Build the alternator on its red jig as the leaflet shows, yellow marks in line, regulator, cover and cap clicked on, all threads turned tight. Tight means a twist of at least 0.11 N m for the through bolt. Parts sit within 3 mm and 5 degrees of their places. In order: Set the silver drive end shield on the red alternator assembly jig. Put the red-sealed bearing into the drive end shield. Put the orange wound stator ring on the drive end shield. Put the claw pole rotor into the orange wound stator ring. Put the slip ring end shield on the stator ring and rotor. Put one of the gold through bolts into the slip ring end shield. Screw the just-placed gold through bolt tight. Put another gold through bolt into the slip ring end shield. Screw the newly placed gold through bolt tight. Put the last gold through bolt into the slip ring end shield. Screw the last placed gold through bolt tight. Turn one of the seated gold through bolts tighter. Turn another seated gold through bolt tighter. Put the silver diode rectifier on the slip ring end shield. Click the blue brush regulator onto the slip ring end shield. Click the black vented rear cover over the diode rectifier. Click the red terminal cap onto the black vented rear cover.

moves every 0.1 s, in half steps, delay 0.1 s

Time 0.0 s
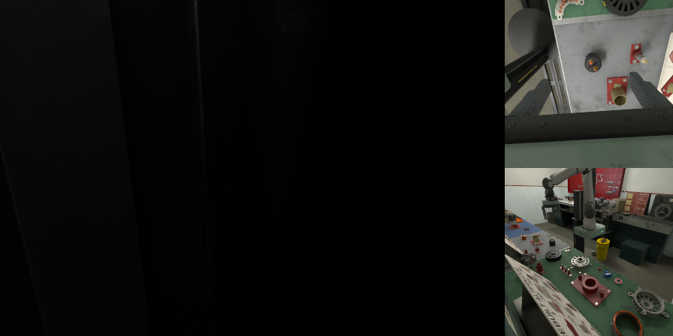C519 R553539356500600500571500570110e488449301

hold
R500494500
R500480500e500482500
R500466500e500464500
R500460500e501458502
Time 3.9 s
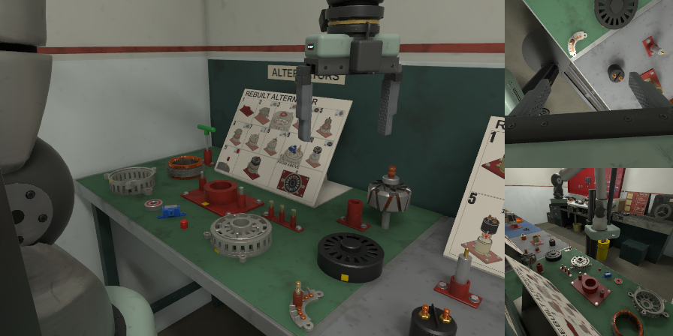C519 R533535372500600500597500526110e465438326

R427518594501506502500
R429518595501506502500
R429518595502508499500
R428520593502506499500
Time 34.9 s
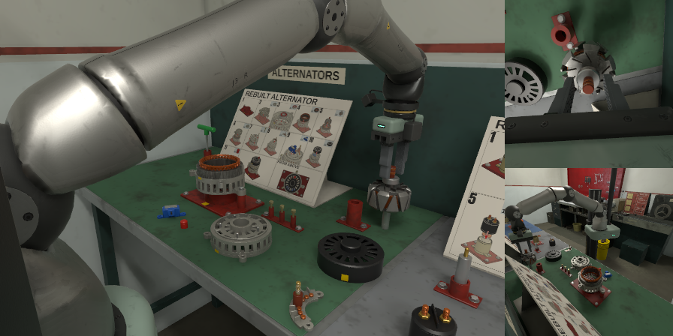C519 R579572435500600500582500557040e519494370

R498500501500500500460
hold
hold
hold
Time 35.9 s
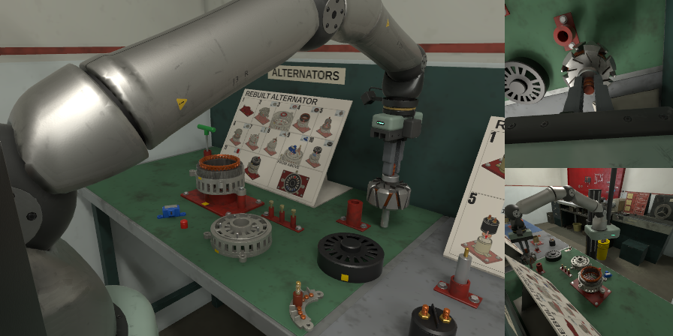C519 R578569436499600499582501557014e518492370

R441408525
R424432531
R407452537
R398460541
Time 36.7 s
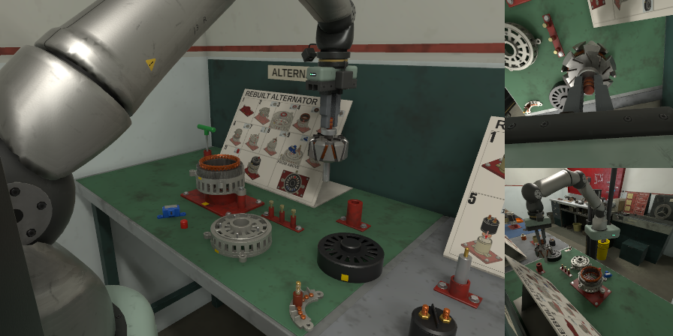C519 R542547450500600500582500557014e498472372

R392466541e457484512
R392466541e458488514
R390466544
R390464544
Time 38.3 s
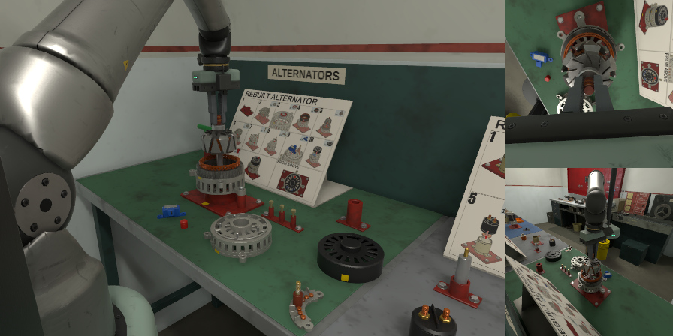C519 R479552476500600500582500557014e473474387

R499486498
hold
hold
hold
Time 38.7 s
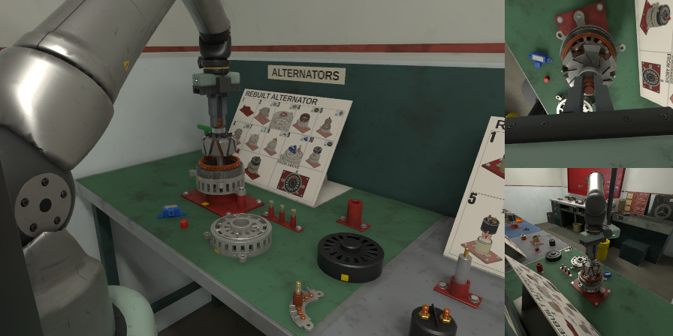C519 R479553476500600500582500557014e473474387

hold
R500486496
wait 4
R499492498
R499496498
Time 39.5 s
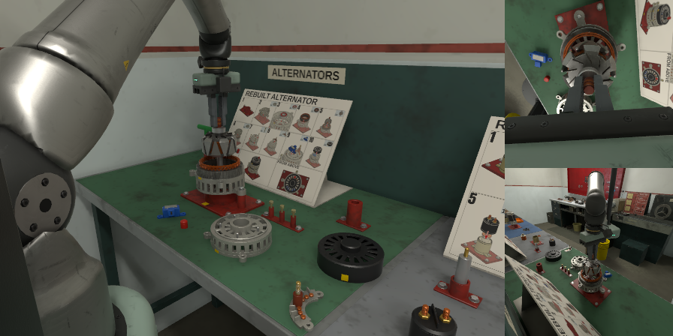C519 R479552475500600500582500557014e473474387

R500500500
R500498500500502500500
R498498501
R497498499
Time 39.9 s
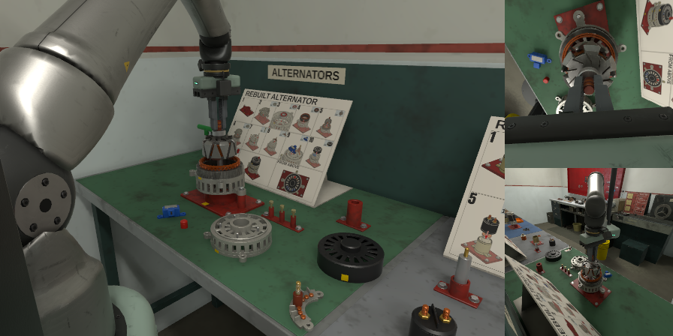C519 R480555476500600500583500556014e473475387

R499500498
R499500498
R499498498
R499496498
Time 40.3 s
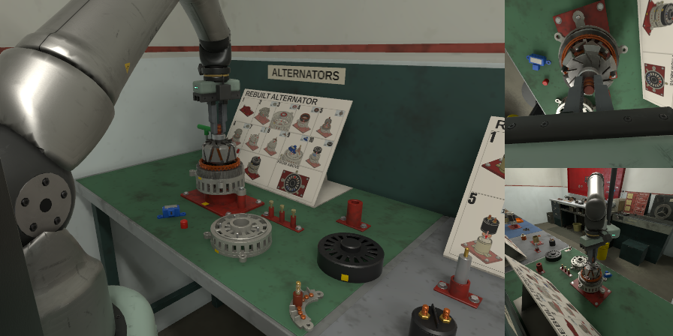C519 R479557476500600500583500556014e473476388

R499496498
R500498500
R500498500
R499498498
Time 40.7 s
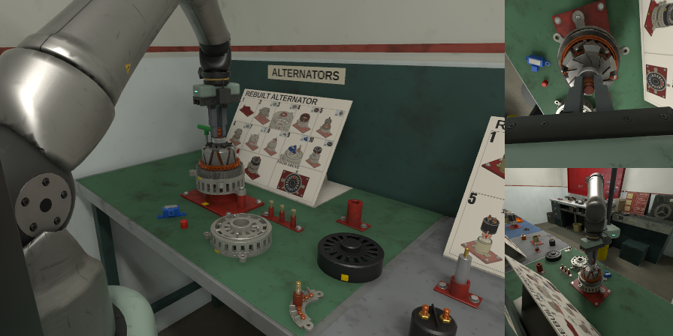C519 R479560476500600500583500556014e473476389

R499498498
R499498498
R499498498
R499498498
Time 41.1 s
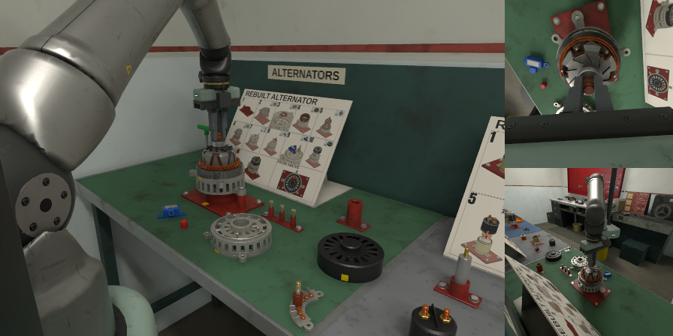C519 R479562476500600500583500556014e473477389

R499500498
R499500498
R499498498
R499496498
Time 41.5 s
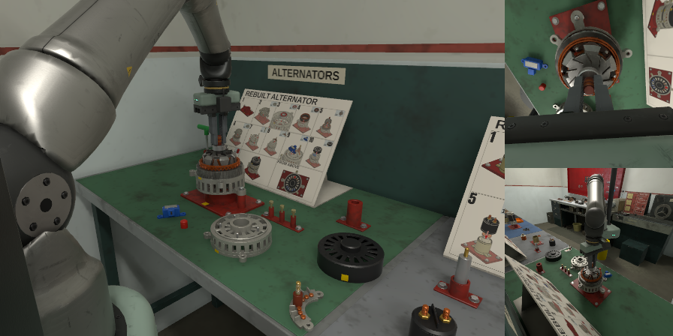C519 R479565476500600500583500556014e473478390

R499498498
R501498497
R501498497
R499496498
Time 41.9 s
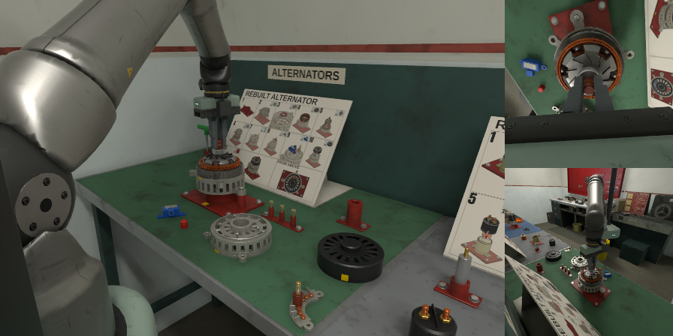C519 R479567476500600500583500556014e473479390

R499498498
R499498498
hold
hold
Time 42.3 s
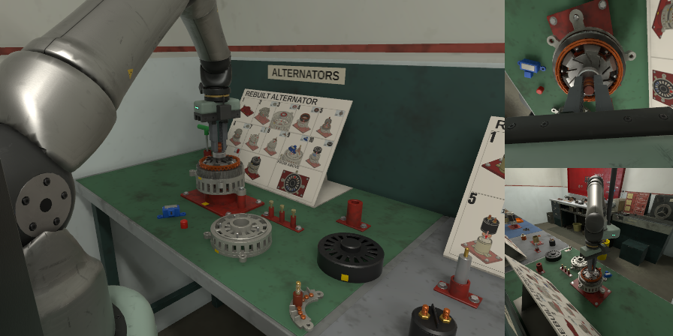C519 R479569476500600500583500556014e473479391

R500500500500500500526
hold
hold
hold
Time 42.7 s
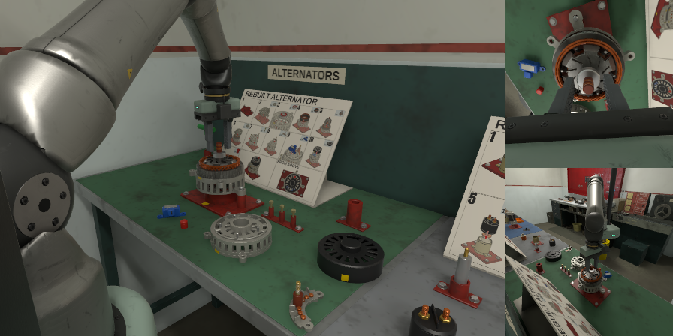C519 R479569476500600501583500556040e473479391

hold
hold
hold
hold
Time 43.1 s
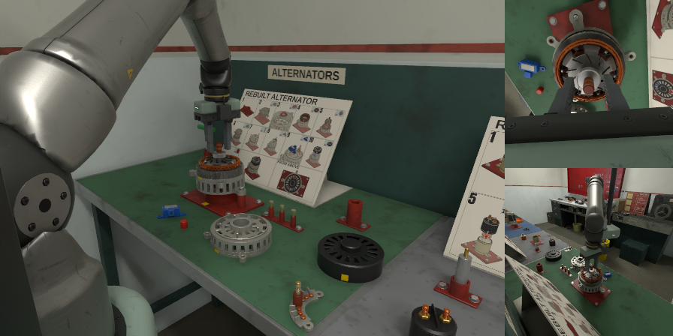C519 R479569476500600500583500556040e473480391

R500502500
hold
hold
R500500500
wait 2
R500474500
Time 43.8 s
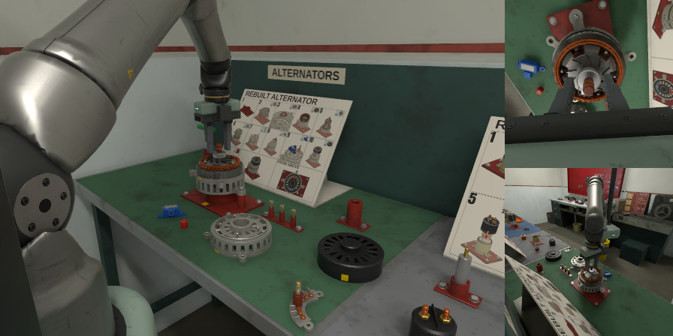C519 R479570476500600500583500556040e473480391

R500450500
R500444496
R502456489500500500540
R507478474500500500540
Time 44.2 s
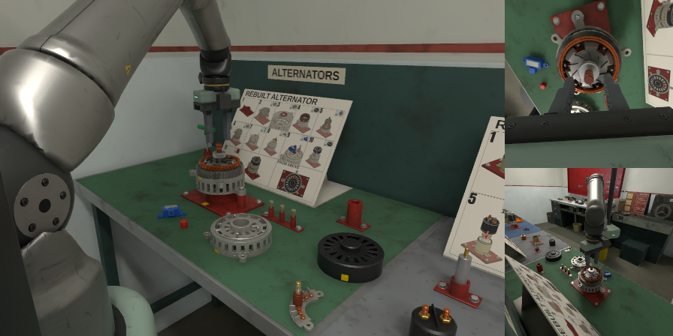C519 R479561475500600500583500556040e473477389

R513498456499500498540
R520520435500502500511e518458457
R526534415e523454448
R530542403500502500500e519454448
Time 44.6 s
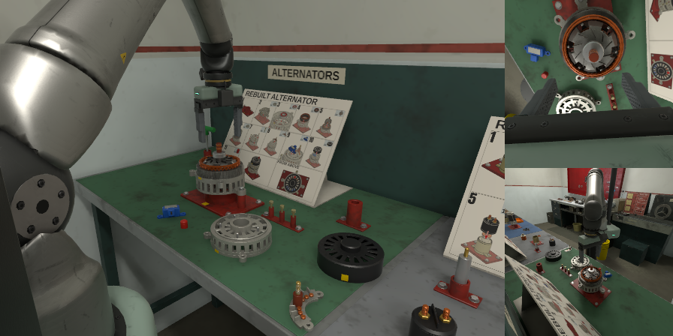C519 R482560466500600500583500556090e475469382

R529544401
R530546399500504500500
R530546399
R529544401498502501500
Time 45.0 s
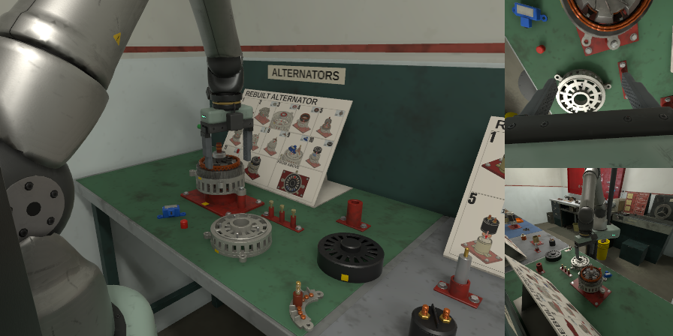C519 R489571444500600501584499554090e478459370

R527542408498502501500
R521532430
R513520455
R508510476
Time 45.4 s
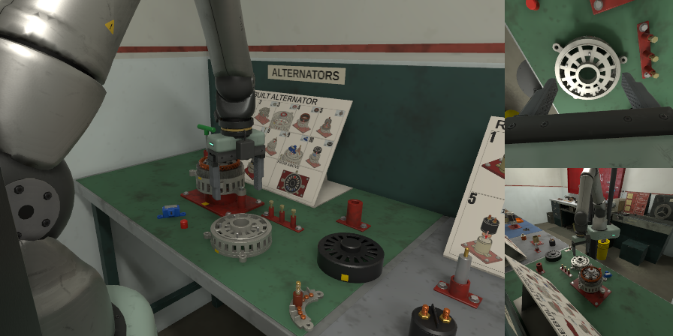C519 R494579424500600501585500553090e481455363

hold
R500500500
hold
R500504500500502500472
